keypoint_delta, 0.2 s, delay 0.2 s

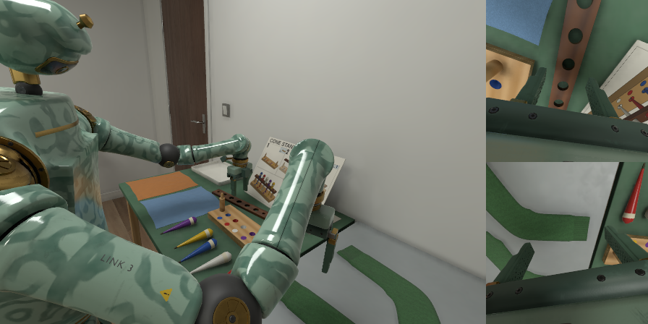R 124 348 417, -2 100 0, -84 -2 55, 110. L -7 452 939, 0 100 0, 69 0 72, 62. Base. Camera 520, 1 32 95, 100 -2 0

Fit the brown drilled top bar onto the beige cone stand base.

R500500500 L499503503501499501501500501 B500500500
